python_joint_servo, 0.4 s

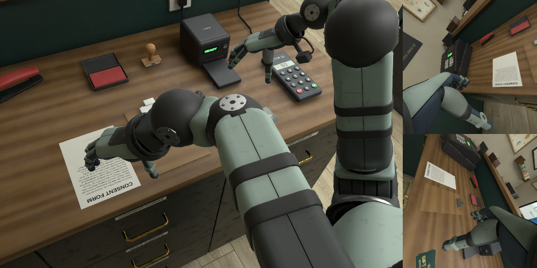R joints 156 0 -87 117 -73 -24 -30, 330 -455 1090, 0 0 -100, 100 0 0, 81, tips 30 -1 105, 18 93 103, 3 94 105, -11 91 102. L joints 158 -13 57 80 54 -36 5, 479 -82 1147, 0 0 -100, -100 0 0, 81, tips 13 10 103, 18 -89 104, 3 -89 105, -11 -90 102. Torso joints 678. Camera 296 184 1641, 13 -60 -79, -95 -30 6
right.servo_j([2.720, -0.001, -1.519, 2.049, -1.280, -0.420, -0.525])
right.gripper.move(0.081)
right.move_thumb(0.030, -0.001, 0.105)
right.move_index(0.018, 0.093, 0.103)
right.move_middle(0.003, 0.094, 0.105)
right.move_ring(-0.011, 0.091, 0.102)
left.servo_j([2.753, -0.220, 0.988, 1.401, 0.946, -0.627, 0.095])
left.gripper.move(0.081)
left.move_thumb(0.013, 0.010, 0.103)
left.move_index(0.018, -0.089, 0.104)
left.move_middle(0.003, -0.089, 0.105)
left.move_ring(-0.011, -0.090, 0.102)
torso.move(0.678)

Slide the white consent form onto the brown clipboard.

right.gripper.move(0.025)
right.move_thumb(0.050, 0.085, 0.063)
right.move_index(0.022, 0.120, 0.083)
right.move_middle(0.003, 0.126, 0.089)
right.move_ring(-0.015, 0.120, 0.084)
